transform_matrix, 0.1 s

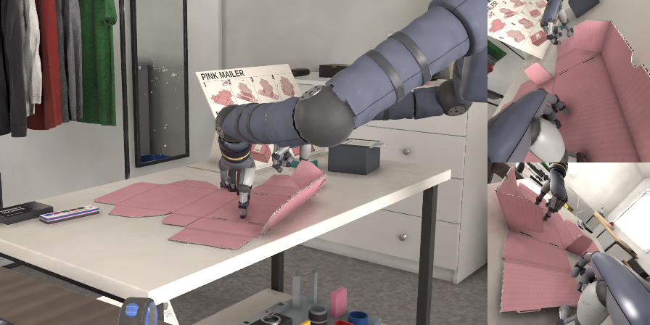R 563 -188 19, 15 26 -95, 47 83 30, 31, tips 14 14 108, 16 77 108, 7 43 74, -10 40 66, -22 39 59. L 547 108 17, 1 -1 -100, -35 94 -1, 47, tips 15 -2 124, 15 -85 125, 6 -44 73, -10 -41 65, -21 -39 59. Base. Camera -45 1423 413, 40 -89 -21, -91 -41 0
right matrix: -0.871 0.467 0.154 0.563 0.492 0.831 0.258 -0.188 -0.007 0.301 -0.954 0.019; gripper: 0.031; thumb: 0.014 0.014 0.108; index: 0.016 0.077 0.108; middle: 0.007 0.043 0.074; ring: -0.010 0.040 0.066; little: -0.022 0.039 0.059
left matrix: -0.938 -0.345 0.014 0.547 -0.345 0.938 -0.008 0.108 -0.011 -0.012 -1.000 0.017; gripper: 0.047; thumb: 0.015 -0.002 0.124; index: 0.015 -0.085 0.125; middle: 0.006 -0.044 0.073; ring: -0.010 -0.041 0.065; little: -0.021 -0.039 0.059
base: 0.000 0.000 0.000

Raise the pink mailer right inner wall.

right matrix: -0.871 0.474 0.129 0.564 0.491 0.841 0.228 -0.176 -0.001 0.262 -0.965 0.027; gripper: 0.025; thumb: 0.019 0.019 0.105; index: 0.016 0.077 0.107; ring: -0.010 0.041 0.065; little: -0.021 0.039 0.059
left matrix: -0.939 -0.344 -0.006 0.544 -0.345 0.939 0.018 0.112 -0.001 0.019 -1.000 -0.002; gripper: 0.045; thumb: 0.015 -0.006 0.124; index: 0.015 -0.088 0.126; ring: -0.010 -0.041 0.064; little: -0.021 -0.039 0.058
